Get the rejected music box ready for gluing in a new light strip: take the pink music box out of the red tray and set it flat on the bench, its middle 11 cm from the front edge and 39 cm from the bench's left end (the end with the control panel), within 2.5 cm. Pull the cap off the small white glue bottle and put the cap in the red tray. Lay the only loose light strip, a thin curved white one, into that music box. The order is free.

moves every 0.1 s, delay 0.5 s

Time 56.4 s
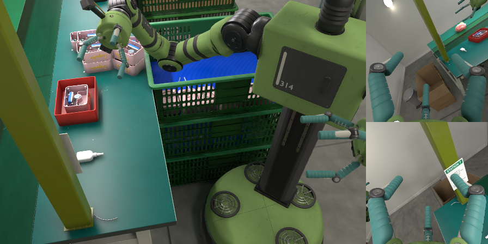C548 R457618402492507401400500508102e494672481 L557612337400507504504504600102e663657326

hold
R499502502501501500500
R497505506503501500493
R492511514506503501500
R487518522509505502492
R482526531513507503500
R478532538516509503493
R476536542518510503500
R475537544519511503492
R475537544519511503500
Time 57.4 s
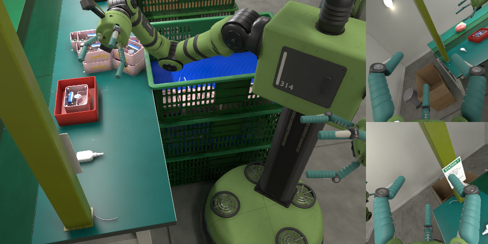C548 R456620405490512401401499510092e495672483 L557612337400507504504504600102e663657326

R474537545519510503493
R474537545519510503500
R474537545520510504492
R475536545520511504500
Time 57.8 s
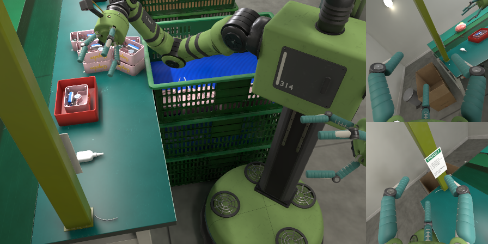C548 R448632419478530407402492520078e499672489 L557612337400507504504504600102e663657326

R475536545520511504493
R475536545519511503500
R475536545519511503492
R475536546519511503500
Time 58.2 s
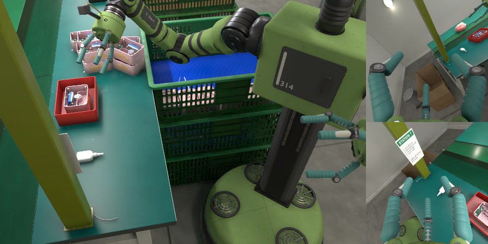C548 R438645436465549420406482530063e502671494 L557612337400507504504504600102e663657326

R475536546519511504493
R475536546519511504500
R475535545519511504493
R475535544519511504500
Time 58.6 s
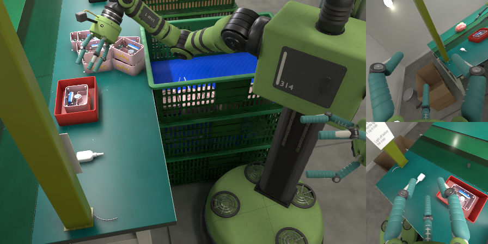C548 R429659452453565439412470536048e506670498 L557612337400507504504504600102e663657326

R476536542518510503500
R478537534514508503500
R480538522510506502500
R484534510
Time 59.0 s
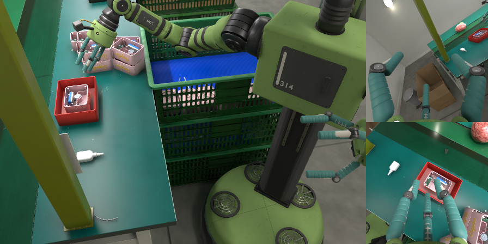C548 R420672469444574463418457539033e510669501 L557612337400507504504504600102e663657326

R488525502
R493515499
R497508498
R499503499
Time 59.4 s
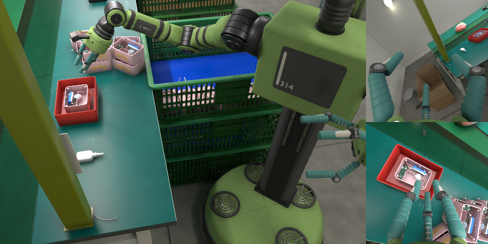C548 R412685484438577485424447538029e511669502 L557612337400507504504504600102e663657326

hold
hold
R498505498
R496510498
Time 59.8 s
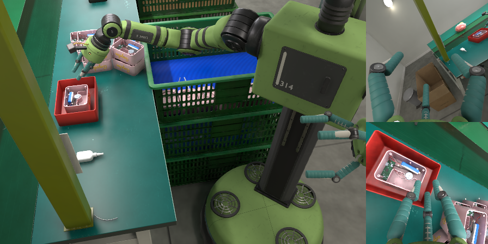C548 R408694485438577489425445538029e510670500 L557612337400507504504504600102e663657326

R493518497
R491522497
R491523497
R492521498
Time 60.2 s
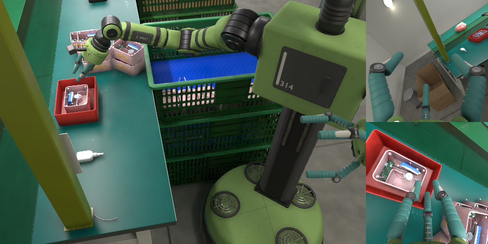C548 R408694485438577489425445538029e510670500 L557612337400507504504504600102e663657326

R494515499
R496511499e498505494
hold
hold
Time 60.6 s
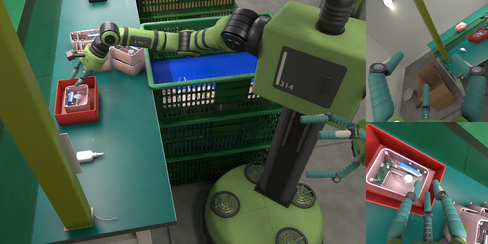C548 R405702484438577488425445538029e509671498 L557612337400507504504504600102e663657326

hold
R500500500500500500471
hold
hold
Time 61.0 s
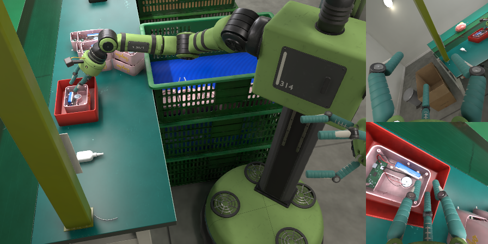C548 R403706483437577489425445538029e508672496 L557612337400507504504504600102e663657326

hold
hold
hold
R500495501
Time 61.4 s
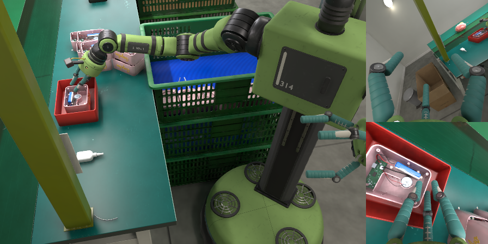C548 R403706483438577489425445538007e508672496 L557612337400507504504504600102e663657326

R500489500
R500475500
R501464499
R505456497500498500500
R511458493500496500500
R522470486500492500500
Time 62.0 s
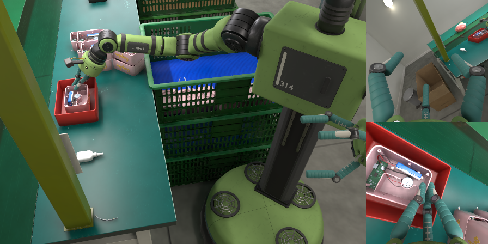C548 R403706484438577489425445538007e507672497 L557612337400507504504504600102e663657326

R533483478500489500500
R545497471500485500500e528515506
R552504467500483500500e534518505
R555508465499481500500e537518504
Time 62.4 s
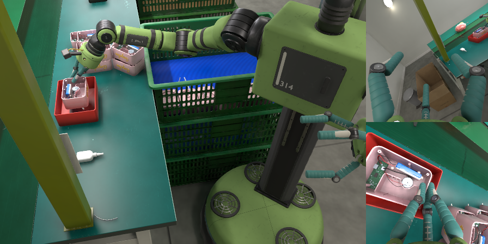C548 R404693483438577488425445537007e506668499 L557612337400507504504504600102e663657326

R555510465499482499500e536515504
R551514468499484499500e535514502
R545519471500487499500
R536526477499491499500
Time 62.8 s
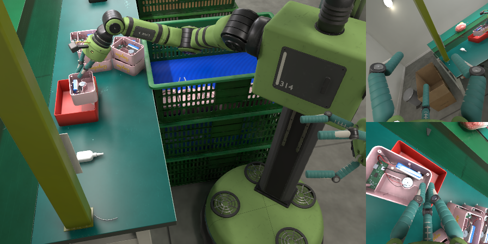C548 R416687475440577480421444525007e515672502 L557612337400507504504504600102e663657326

R527530482
R518527488499498500500
R512519492
R506510496
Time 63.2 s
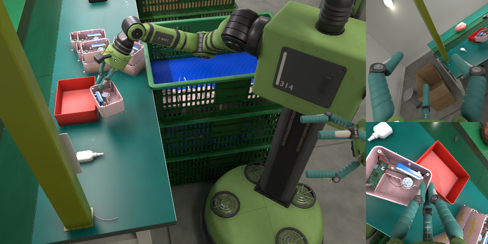C548 R436691463445577468417445508007e528677503 L557612337400507504504504600102e663657326

hold
hold
hold
R500501501
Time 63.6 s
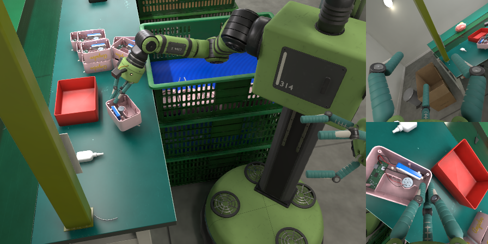C548 R445701456447577464417445503007e537681501 L557612337400507504504504600102e663657326

R500502501
R501505500
R501508500
R500509500
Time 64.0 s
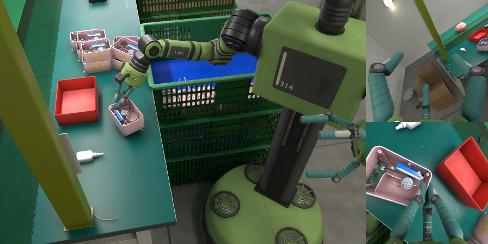C548 R446702456447577464417445503007e537681501 L557612337400507504504504600102e663657326

R500509500
R500508500
R500506500500500500515
R500503500500500500512
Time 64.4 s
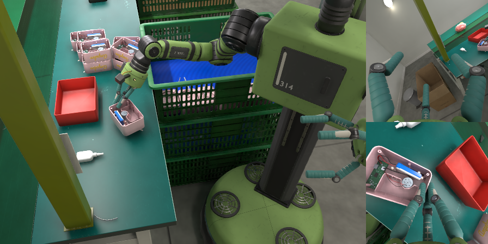C548 R446704456448577464417445503007e538681500 L557612337400507504504504600102e663657326

hold
hold
hold
hold
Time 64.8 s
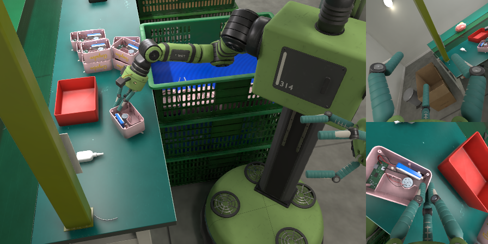C548 R446707456447577464417445503009e539682500 L557612337400507504504504600102e663657326

R500494500
R500487500
R500474499
R501466496
R502466485501500500500
R504474473503500500500e477498497
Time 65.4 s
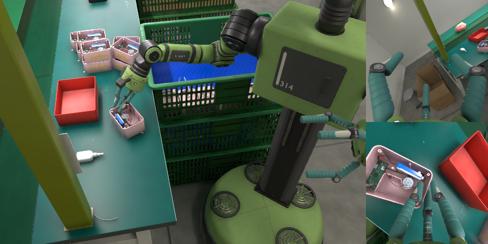C548 R446707456448577464417445503019e539682500 L557612337400507504504504600102e663657326

R507487457504501500500
R509496446505501500500
R510501440505501500500
R510502438506500501500
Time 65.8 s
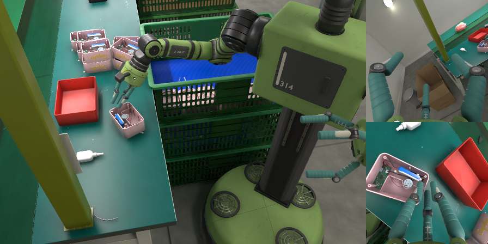C548 R446698455447577464417445503019e535679502 L557612337400507504504504600102e663657326

R511503438506500501500
R511503437505500500500
R511502437505500500500e446489465
R511503438505500500500e442480462
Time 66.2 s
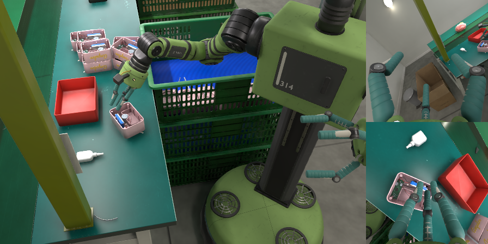C548 R449693439447579469417445501019e524680498 L557612337400507504504504600102e663657326

R511504439506500500500e445478455
R511504439505500500500e454484445
R511503438505500500500e465489437
R512503438505500500500e474491433
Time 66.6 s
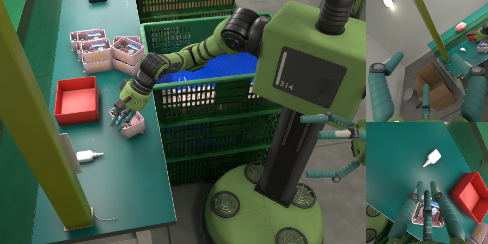C548 R452694417446580475417444498019e505679486 L557612337400507504504504600102e663657326

R512503437505500500500e481490431
R512503437505499500500e487487432
R512503438505499500500e491483433
R511505441505499499500e495480437
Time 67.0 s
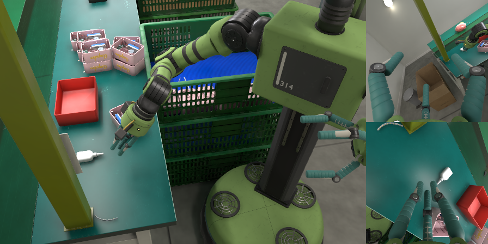C548 R456695394445582482418443494019e488673467 L557612337400507504504504600102e663657326

R505511452504499499500e498482452
R498516466502499499500e500487469
R494519482e500493486
R494516492e499496496
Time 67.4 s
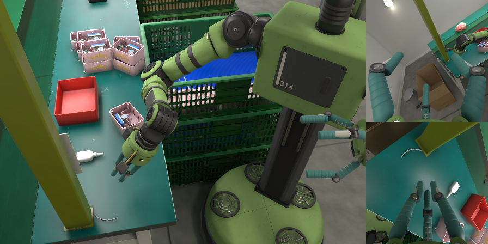C548 R459696372444582488418443491019e482668442 L557612337400507504504504600102e663657326

R496511497e498496501
R497506499e497495501
hold
R500501500500500500500
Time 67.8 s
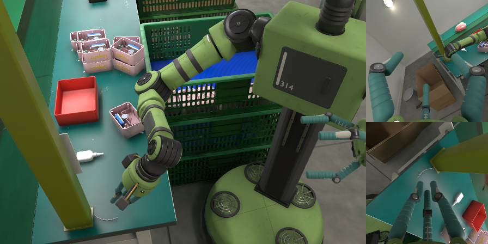C548 R460700356444583493418444488019e481663428 L557612336400507504504504600102e663657326

hold
hold
hold
R498504500
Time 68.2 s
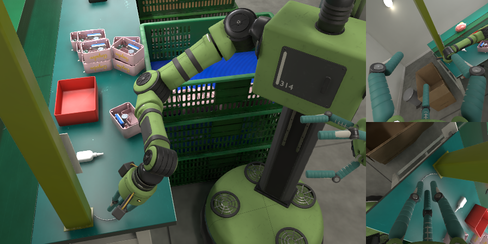C548 R458704354445583492418444488019e480661428 L557612337400507504504504600102e663657326

R494510499500501500500e499497499
R489518499500502500500e498496498
R485522498500502500500
R486522499500502500500
R489518499
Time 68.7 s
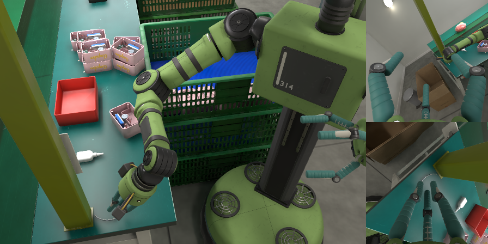C548 R458704354445583492418444488019e480662428 L557612337400507504504504600102e663657326

R493512499
R495507500
hold
hold
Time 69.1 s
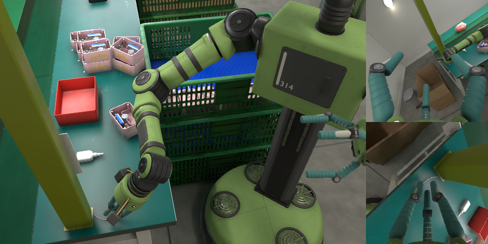C548 R454711354444583494418444490019e480661427 L557612337400507504504504600102e663657326

hold
R500503500500500500491
R500504500500500500481
R501504500
